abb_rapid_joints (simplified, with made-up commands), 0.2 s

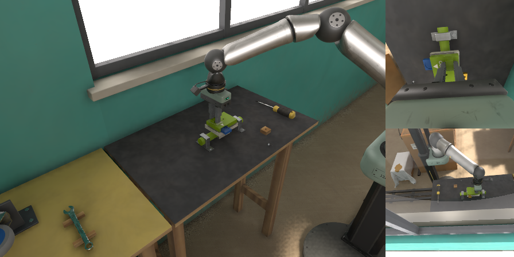R joints 80 54 42 71 -36 69 -38, 381 -542 953, 0 0 -100, 1 -100 0, 19. Torso joints 529. Camera 975 65 1513, -51 -64 -58, -77 64 -3
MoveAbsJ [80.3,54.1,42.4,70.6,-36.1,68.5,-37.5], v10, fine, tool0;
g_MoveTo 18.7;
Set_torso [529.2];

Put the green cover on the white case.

MoveAbsJ [80.3,54.2,42.3,70.7,-36.1,68.3,-37.5], v20, fine, tool0;
g_MoveTo 0.1;
